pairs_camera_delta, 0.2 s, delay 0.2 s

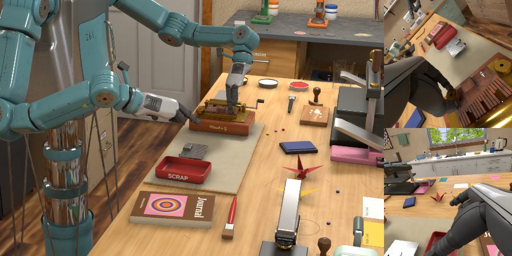R -41 -22 1625, 32 36 87, 92 11 -38, 72, tips 15 -12 123, 16 106 124, 6 44 75. L 126 -65 1992, -2 93 36, 24 -35 91, 10, tips 15 -28 124, 16 -63 126, 7 -44 72. Base. Camera 755, 2 -93 -36

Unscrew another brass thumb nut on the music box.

R: position x=+0 y=+0 z=+0 grip=-1 thumb thumb_x=+0 thumb_y=+0 thumb_z=+0 index index_x=+0 index_y=+0 index_z=+0 middle middle_x=+0 middle_y=-1 middle_z=+1 | L: position x=+0 y=+0 z=+0 rotation rx=+0.1 ry=+0.0 rz=+0.0 grip=+7 thumb thumb_x=-6 thumb_y=+4 thumb_z=+0 index index_x=+5 index_y=-5 index_z=+0 middle middle_x=+0 middle_y=+0 middle_z=-1 | base forward=+0 left=+0 turn_left=+0.0
